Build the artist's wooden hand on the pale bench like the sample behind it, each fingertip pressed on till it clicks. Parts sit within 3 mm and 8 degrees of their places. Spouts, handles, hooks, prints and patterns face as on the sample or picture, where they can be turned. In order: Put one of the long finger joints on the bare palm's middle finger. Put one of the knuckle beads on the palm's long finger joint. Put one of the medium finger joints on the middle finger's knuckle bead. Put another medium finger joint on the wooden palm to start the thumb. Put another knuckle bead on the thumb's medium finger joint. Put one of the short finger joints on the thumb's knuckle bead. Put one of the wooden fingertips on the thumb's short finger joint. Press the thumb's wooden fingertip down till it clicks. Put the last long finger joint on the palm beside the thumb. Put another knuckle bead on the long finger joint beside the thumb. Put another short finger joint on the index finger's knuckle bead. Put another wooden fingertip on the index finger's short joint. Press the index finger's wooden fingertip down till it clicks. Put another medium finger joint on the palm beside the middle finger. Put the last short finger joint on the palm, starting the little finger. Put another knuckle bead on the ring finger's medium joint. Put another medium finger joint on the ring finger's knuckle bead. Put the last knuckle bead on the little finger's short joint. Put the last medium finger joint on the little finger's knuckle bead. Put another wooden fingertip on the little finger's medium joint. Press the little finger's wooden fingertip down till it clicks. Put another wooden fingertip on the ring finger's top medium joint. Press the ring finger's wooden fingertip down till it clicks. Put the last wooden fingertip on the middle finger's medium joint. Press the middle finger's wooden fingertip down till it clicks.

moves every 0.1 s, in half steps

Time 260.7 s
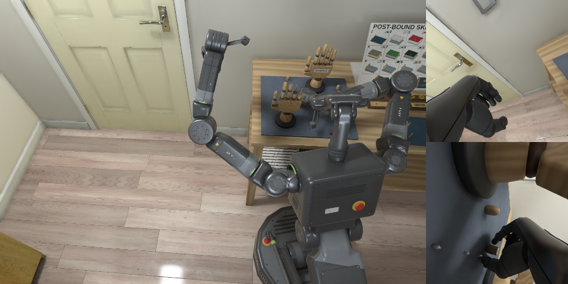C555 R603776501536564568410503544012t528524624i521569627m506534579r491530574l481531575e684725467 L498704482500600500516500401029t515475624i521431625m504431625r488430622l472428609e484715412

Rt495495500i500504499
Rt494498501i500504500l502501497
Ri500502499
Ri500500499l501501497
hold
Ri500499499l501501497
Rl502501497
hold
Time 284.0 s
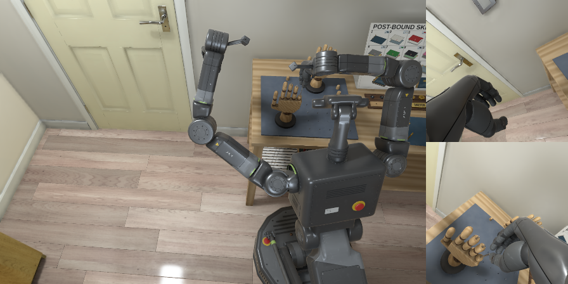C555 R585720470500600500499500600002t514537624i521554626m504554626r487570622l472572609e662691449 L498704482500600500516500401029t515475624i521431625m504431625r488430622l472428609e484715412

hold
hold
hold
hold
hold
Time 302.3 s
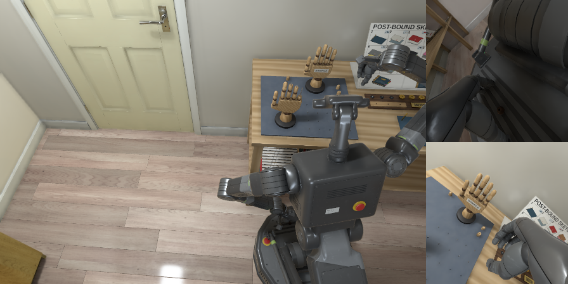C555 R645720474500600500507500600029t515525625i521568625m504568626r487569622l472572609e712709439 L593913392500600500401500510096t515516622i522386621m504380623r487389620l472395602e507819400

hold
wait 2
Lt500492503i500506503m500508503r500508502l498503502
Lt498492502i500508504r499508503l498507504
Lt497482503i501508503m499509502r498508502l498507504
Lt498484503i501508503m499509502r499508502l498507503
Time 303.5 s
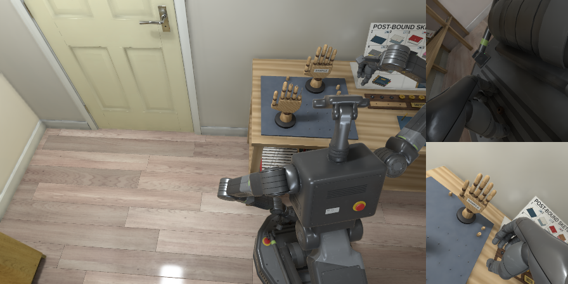C555 R645720474500600500507500600029t515525625i521568625m504568626r487569622l472572609e712709439 L593913392501600500401501510068t513488626i522408628m503402628r486411625l469412609e507819400

Lt501493499i499506501m500509500r501508500l501503501
Lt501494499i500503500m500509500r501508500
Lt501494499i500504500m500508500r500507500
Lt501494499i500503500m501508500r500505499l500500499
Li500504500m501508499r500503499l500499499
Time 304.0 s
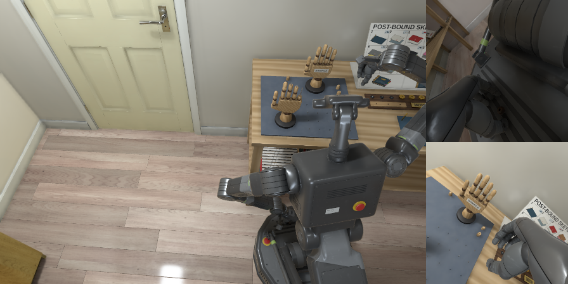C555 R645720474500600500507500600029t515525625i521568625m504568626r487569622l472572609e712709439 L593913392501600500401501510048t515478625i522415628m504413627r487422624l470415610e507818400

Li500504500m500508499r500502499l500500499
Lm500508499r500502499l501504500
Li500504500m500508499r500502499
Lm500507499r500502499l501505500
Lm500507499r500502499l501504500
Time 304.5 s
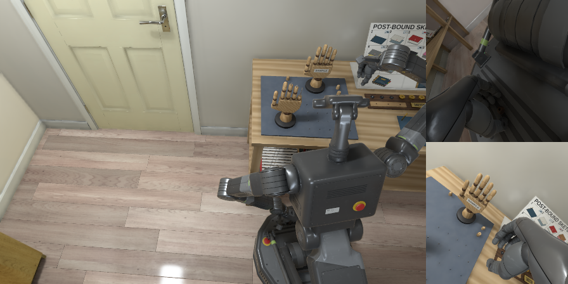C555 R645720474500600500507500600029t515525625i521568625m504568626r487569622l472572609e712709439 L593913392500600500401500510039t515476624i522418628m504426626r487425622l471420609e507818400

Li500503500r500502499l501504500
Ll501504500
hold
hold
hold
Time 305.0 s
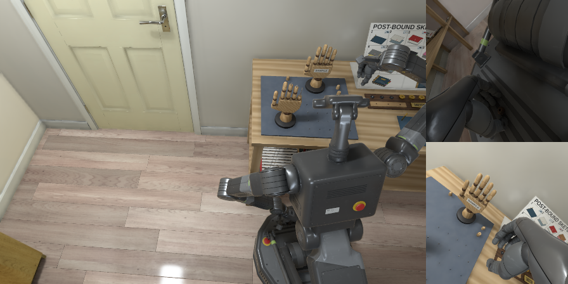C555 R645720474500600500507500600029t515525625i521568625m504568626r487569622l472572609e712709439 L593913392500600500401500510037t515476624i522419628m504430625r487427622l472424609e507818400

hold
hold
hold
Lt500491500i500499500m500504501
Lt499491500i500509500
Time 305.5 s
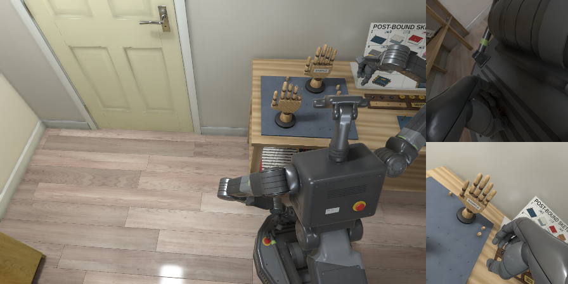C555 R645720474500600500507500600029t515525625i521568625m504568626r487569622l472572609e712709439 L593913392500600500401500510032t515472625i522419628m504431626r487427622l472425609e507818400

Lt500491500i501509500m500504501
Lt500493500m500504501
Li500508499m500504501
Li499508499m500504500
Li499508499m500505499
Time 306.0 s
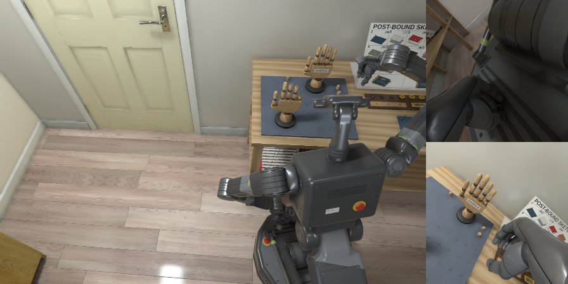C555 R645720474500600500507500600029t515525625i521568625m504568626r487569622l472572609e712709439 L593913392500600500401501510014t515463625i522430628m504438627r487427622l472425609e507818400

Li499507499m500506499
Li500507499m500506499
Li500507499m500505499
Li500506499m500505499
Lt500501499i499507498m501505498
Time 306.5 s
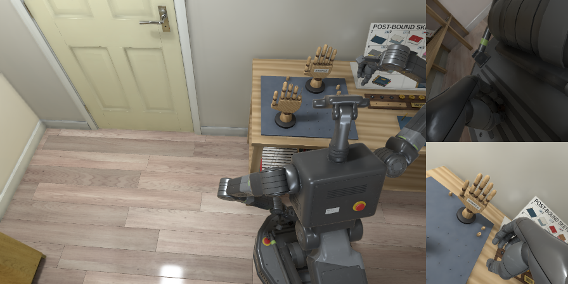C555 R645720474500600500507500600029t515525625i521568625m504568626r487569622l472572609e712709439 L593913392500600500401500510008t515465625i522438627m504446626r487427622l472425609e507818400

Lt500502499i499507498m500501499
Lt502506500i500499500m500496500
Lt504509500i500494501m500496500
Lt505511500m501496500
Lt500508500i500496500m500496500
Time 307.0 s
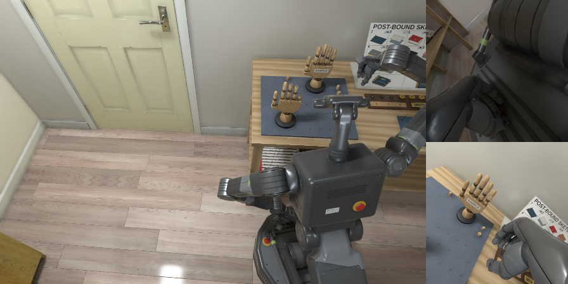C555 R645720474500600500507500600029t515525625i521568625m504568626r487569622l472572609e712709439 L593913392500600500401500510020t518475625i521436627m504443625r487427622l472425609e507819400

Lt498502500i500496500m500496500
Lt497498500i500496500m500496500
Li500496500m500496500
Lt499498500i500496500m500495500
Li500496500m500495501
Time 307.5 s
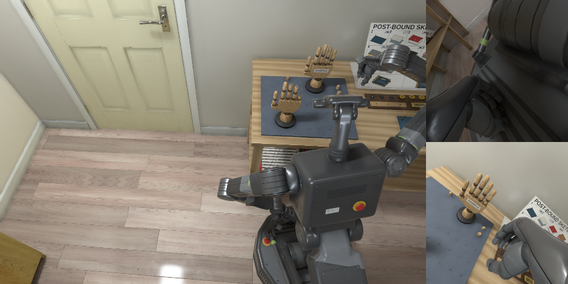C555 R645720474500600500507500600029t515525625i521568625m504568626r487569622l472572609e712709439 L593913392500600500401500510027t515476625i521430627m504437625r487427622l472425609e507819400

Lm500495501
Li500499499
hold
Li500501499
L499498498i500502500
L501498494
L503496491
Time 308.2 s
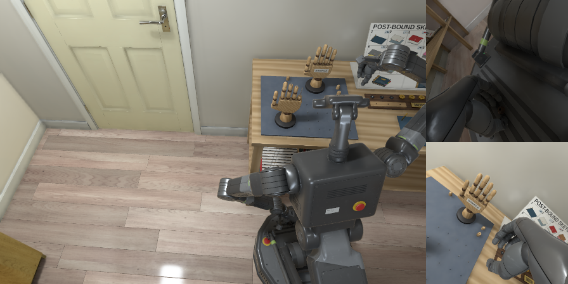C555 R645720474500600500507500600029t515525625i521568625m504568626r487569622l472572609e712709439 L593913391500600500401500510029t515475625i521430626m504432626r487427622l472425609e507819400

hold
hold
hold
Lt499491500i500504500m499504501
hold
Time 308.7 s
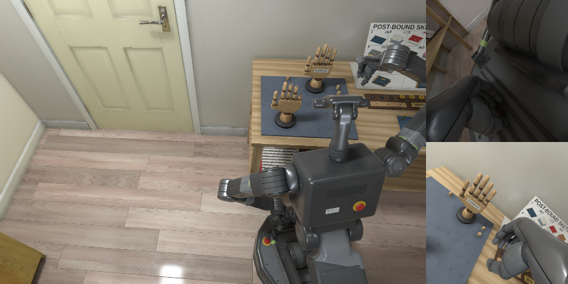C555 R645720474500600500507500600029t515525625i521568625m504568626r487569622l472572609e712709439 L594913391500600500401500510027t515473625i521431626m504433626r487427622l472425609e507819399

Lt500491500m499504501
Lt501494499i500504500m500504500
Lm500505500
Lt500498500i500504500m501505500
Li500504500m501505499
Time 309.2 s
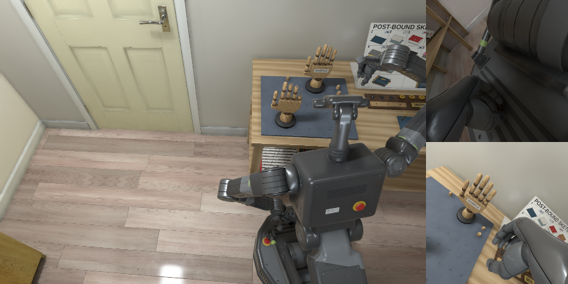C555 R645720474500600500507500600029t515525625i521568625m504568626r487569622l472572609e712709439 L594913391500600500401500510011t515464625i521438626m504440627r487427622l472425609e507819399

Lt500498500m501506498
Lt500496499i500504500m500507497
hold
Lt499495498i499504500
Lt498495498i499505499
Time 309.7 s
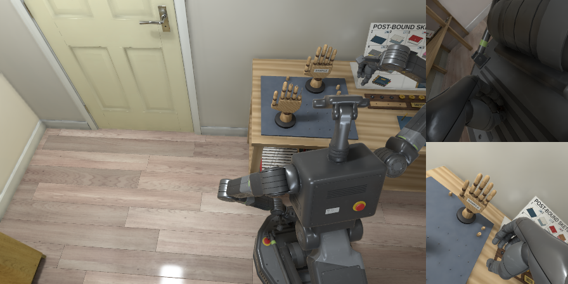C555 R645720474500600500507500600029t515525625i521568625m504568626r487569622l472572609e712709439 L594913391500600500401500510008t515465625i522440627m504444625r487427622l472425609e507819399

hold
hold
L500496500
L500492500
L500488500
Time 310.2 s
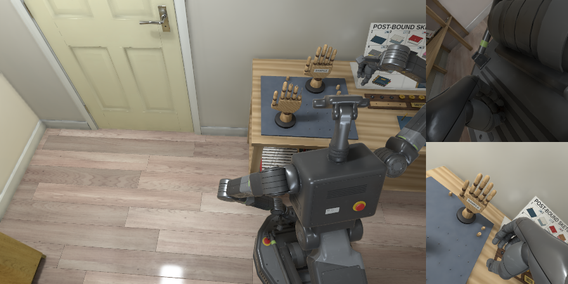C555 R645720474500600500507500600029t515525625i521568625m504568626r487569622l472572609e712709439 L594912391500600500401500510008t514466625i521441627m504444625r487427622l472425609e507819399

L499484498
L500482500
L500486500
hold
hold
hold
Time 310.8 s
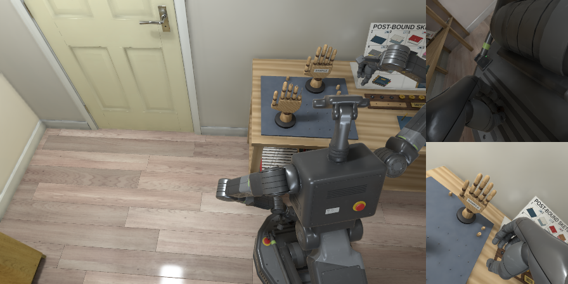C555 R645720474500600500507500600029t515525625i521568625m504568626r487569622l472572609e712709439 L594909391500600500401500510008t514466625i521441627m504444625r487427622l472425609e505818399

L497482499
L490462499501500502500
L471444502500496504500
L449436502500492504500
L421440506500486507500
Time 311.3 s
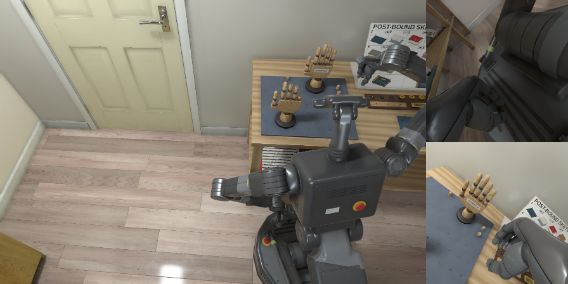C555 R645720474500600500507500600029t515525625i521568625m504568626r487569622l472572609e712709439 L588899391498600500400498507008t514466625i521441627m504444625r487427622l472425609e497812397

L403450508501482509500
L392460513501480509500
L389464516501478509500
L390468521498478508500e438416471
L388468522498476508500e446412471
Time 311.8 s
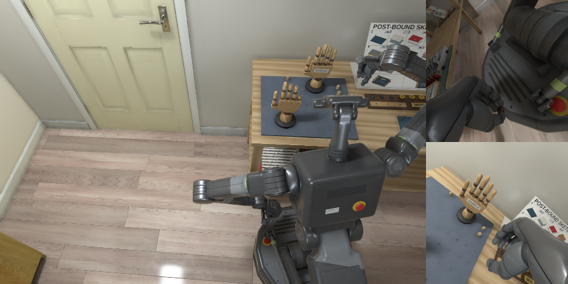C555 R645720474500600500507500600029t515525625i521568625m504568626r487569622l472572609e712709439 L561889395491600499401491490008t514466625i521441627m504444625r487427622l472425609e478793387

L388468525498474508500
L390466525498474508500
L391464530499474506500
L393462533499474506500
L396462534499472506500
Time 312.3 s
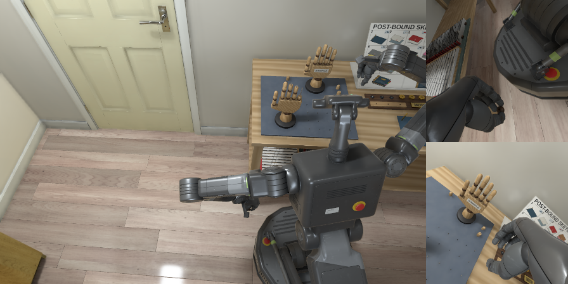C555 R645720474500600500507500600029t515525625i521568625m504568626r487569622l472572609e712709439 L532880402486599495407485467008t514466625i521441627m504444625r487427622l472425609e468771378

L400460533499472506500
L400456536497472507500
L400450540496472505500
L407444541497472502500
L407440543498470501500
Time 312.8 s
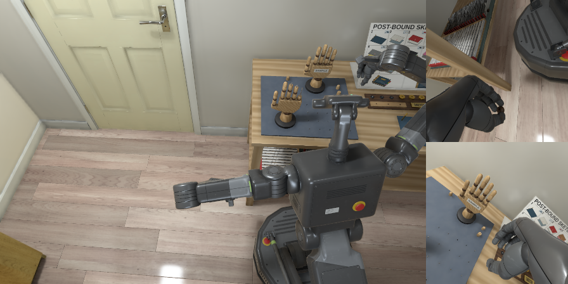C555 R645720474500600500507500600029t515525625i521568625m504568626r487569622l472572609e712709439 L507868412484598489418480446008t514466625i521441627m504444625r487427622l472425609e467756365

L412436545499470503500
L413430546499470503500
L420426546498472501500
R503498498 L424422549498472501500
L433416550498472501500
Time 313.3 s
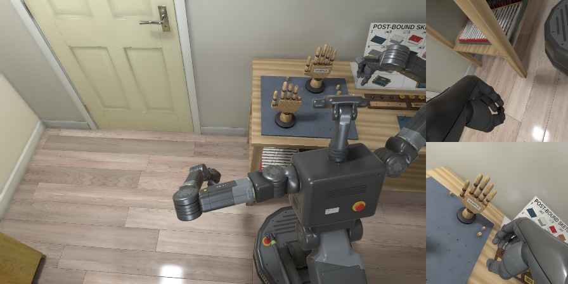C555 R645720474500600500507500600029t515525625i521568625m504568626r487569622l472572609e712709439 L485851424486598484435479427008t514466625i521441627m504444625r487427622l472425609e469751355

L438410552500472500500
L445406552501472502500
L453402549501474502500
L463398550502474499500
L470396550502476499500
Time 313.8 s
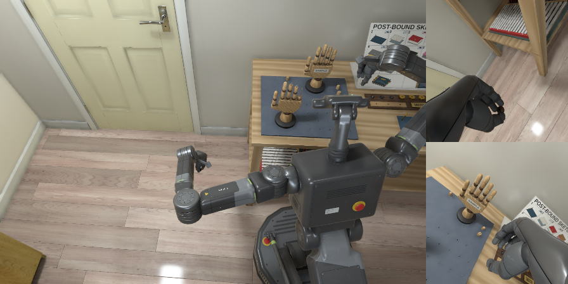C555 R645720474500600500507500600029t515525625i521568625m504568626r487569622l472572609e712709439 L472827437491598482455480413008t514466625i521441627m504444625r487427622l472425609e470750353

L479394549502478499500
R502500499 L487390546503480501500
R503506505501506502500 L498388544504480500500
R504514517501510502500 L506390543504482500500
R504528533500518500500 L514390541504484500500
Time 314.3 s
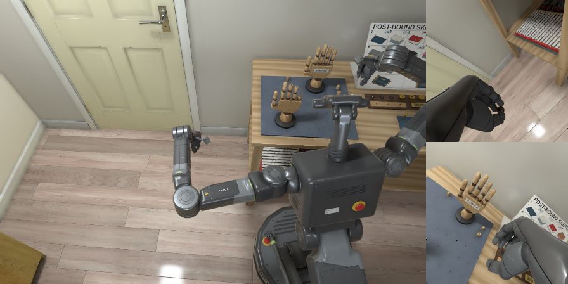C555 R645721475499600500510500599029t515525625i521568625m504568626r487569622l472572609e712710440 L469799449495599484471483406008t514466625i521441627m504444625r487427622l472425609e468750358

R506542546500526500500 L523388540504484500500
R506550553500534500500 L531388537504486500500
R506554558500536500500e484506522 L537390536504488500500
R506556561502536499500 L544392531504490500500
R506556561502536499500 L550392530504490500500
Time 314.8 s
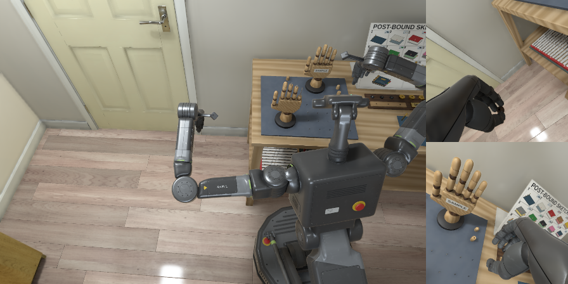C555 R646734489500600500537500593029t515525625i521568625m504568626r487569622l472572609e708712445 L477772459498599487483487402008t514466625i521441627m504444625r487427622l472425609e466750370

R506556561500536500500 L558398527504492500500e497484569
R506554561501536502500 L562398527504494500500e502472573
R506552558503534501500e472508527 L567404523504496500500e507464567
R506548551502532499500e471494518 L572406520504496500500e511460569
R504536540500524500500e474492515 L580408517504496500500e517456570
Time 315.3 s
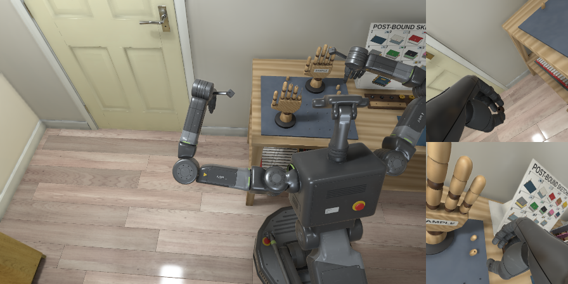C555 R647749505500600500564500577029t515525625i521568625m504568626r487569622l472572609e702714452 L493747466499600491488491401008t514466625i521441627m504444625r487427622l472425609e468743388

R505524526500516500500e481500512 L584414515504498500500
R504512514501508502500 L587418513504498500500
L589422512
L595424510504500500500
R502496496502500499500 L598432508504502500500e540442555
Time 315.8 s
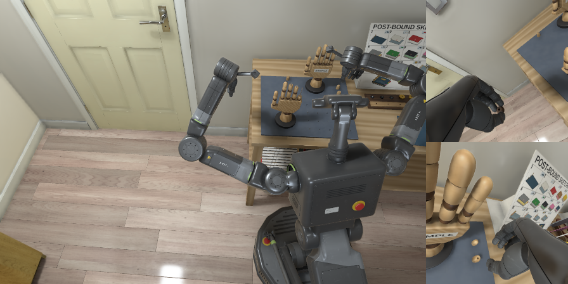C555 R647752509500600500569500572029t515525625i521568625m504568626r487569622l472572609e700714453 L515726470499600495490494401008t514466625i521441627m504444625r487427622l472425609e475730405

R501498497 L604436507504502500500
L606440506503502498500e552434547
L606448503503504498500e554440544
L608452502
L613458499504504500500
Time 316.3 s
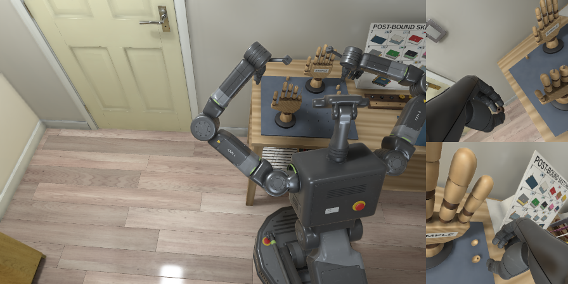C555 R647752509500600500569500572029t515525625i521568625m504568626r487569622l472572609e699714454 L542712471500600497487497401008t514466625i521441627m504444625r487427622l472425609e488714417

L615464498504506500500
L617472496503506501500
L617482496502506499500e570460536
L615498495502506499500e567468531
L609514492502506499500e560480530
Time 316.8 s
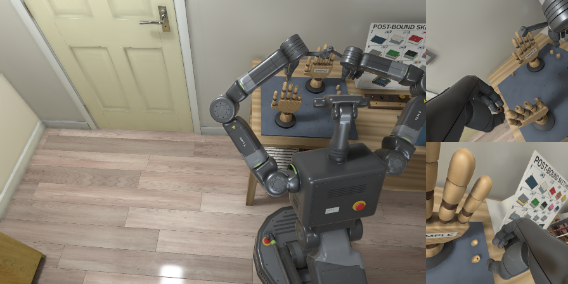C555 R647752509500600501569500572029t515525625i521568625m504568626r487569622l472572609e699714453 L572707471500600499482499402008t514466625i521441627m504444625r487427622l472425609e506703427

L586534493e543498530
L558548494502504499500e520510523
L528554496
L509546496
L499528498
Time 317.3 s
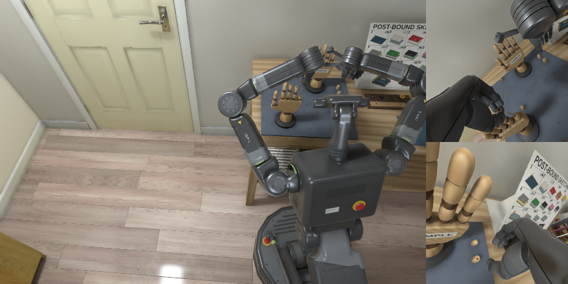C555 R647752509500600500569500572029t515525625i521568625m504568626r487569622l472572609e699714454 L586718470500600500480500402008t514466625i521441627m504444625r487427622l472425609e511705432

hold
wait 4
L498498497
hold
hold
hold
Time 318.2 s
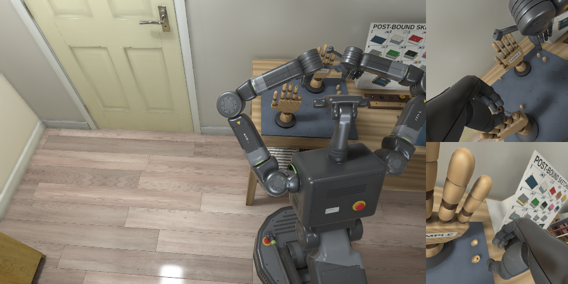C555 R647752509500600500569500572029t515525625i521568625m504568626r487569622l472572609e699714453 L585720470500600500480500402008t514466625i521441627m504444625r487427622l472425609e510706432

L501504497
L501510497
L501512497
L498510497
L498508497
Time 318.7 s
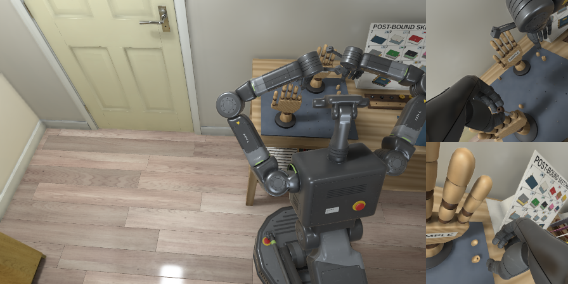C555 R647752509500600500569500572029t515525625i521568625m504568626r487569622l472572609e699714454 L585722470500600500480500402008t514466625i521441627m504444625r487427622l472425609e510707433

L499508498
L499506498
hold
hold
hold
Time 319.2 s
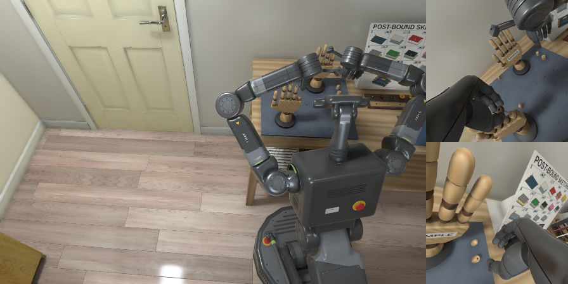C555 R647752509500600500569500572029t515525625i521568625m504568626r487569622l472572609e699714453 L585724470500600500480500402008t514466625i521441627m504444625r487427622l472425609e509708433

L499508498
L498520497
L498538497
L499546498
L499542498
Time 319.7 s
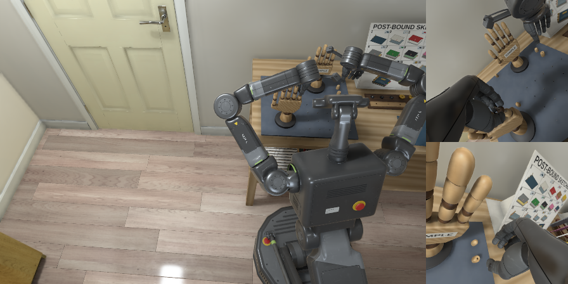C555 R647752509500600500569500572029t515525625i521568625m504568626r487569622l472572609e699714454 L585731470500600500480500402008t514466625i521441627m504444625r487427622l472425609e507711434

L500530496
L500514496
hold
hold
R499514498 Lt501499500i500502499m500502499
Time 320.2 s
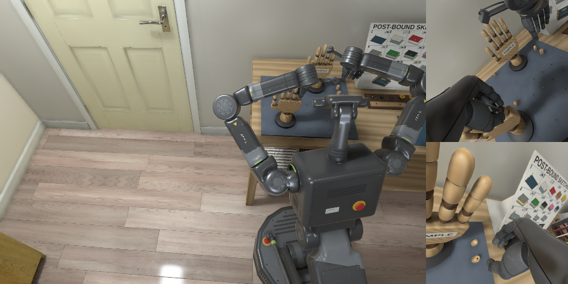C555 R647752509500600501569500572029t515525625i521568625m504568626r487569622l472572609e699714453 L586735470500600500480500402008t514466625i521441627m504444625r487427622l472425609e506713435

R499534498 L499496498t501500500i500501500m500501500
R499558498 L499490498t500501500i500499500m500499500r500499500l500499500
R499570498 L499480498t499501500i500498500m500498500r500498500l500498500e501490494
R499566498 L499468498t499502500i500497500m500497500r500497500l500497500e505484492
R501546497 L498458497t500503500i500497500m500497500r500496500l500496500
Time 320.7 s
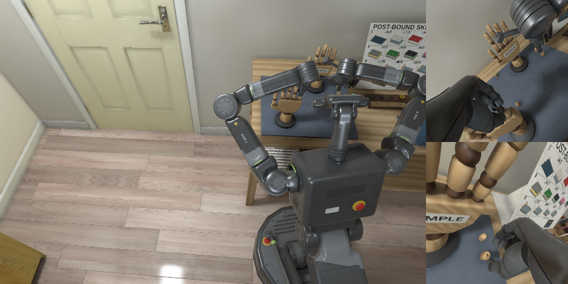C555 R647766509500600500569500572029t515525625i521568625m504568626r487569622l472572609e701720456 L585731470500600500480500402012t514468625i521439627m503442626r487425622l472423609e507711434

R500524496 L500450496t500508500i500492499m500491500r500492500l500492500
L498444497t501508500i500492499m500490500r500492500l501494500
L488442496502502499500t501504500i500495499r500496500l500496500
L472444494500504500500r500501500l500500499
R497496499 L445446492500508500500m501499500r500503500l500502500
